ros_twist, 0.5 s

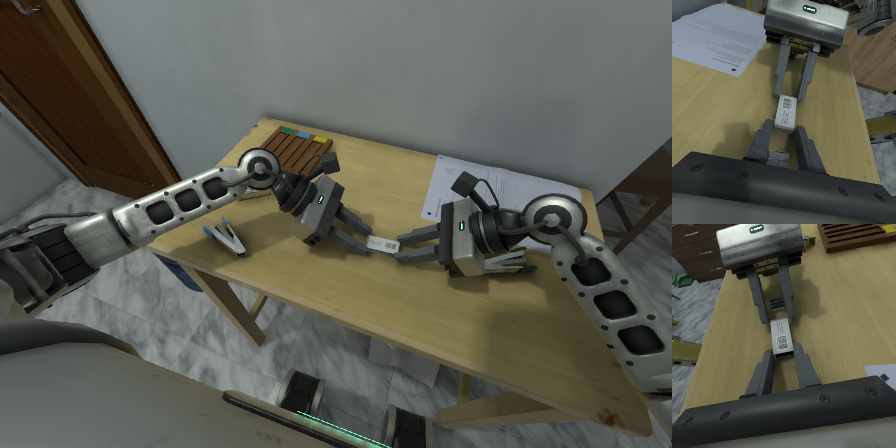R 392 -12 19, -3 76 -65, 100 3 0, 27. L 390 62 18, 2 -82 -57, -100 -3 0, 31. Base. Head 18 52. Camera 111 23 421, 58 18 -79, 30 -95 0

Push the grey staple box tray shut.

right_twist: {linear: {x: 0.000, y: -0.005, z: -0.003}, angular: {x: 0.00, y: 0.00, z: 0.00}}
right_gripper: {position: 0.031}
left_twist: {linear: {x: 0.000, y: 0.003, z: -0.003}, angular: {x: 0.00, y: 0.00, z: 0.00}}
left_gripper: {position: 0.031}
cmd_vel: {linear: {x: 0.000, y: 0.000}, angular: {z: 0.000}}
head: {pan: 0.00, tilt: 0.00}
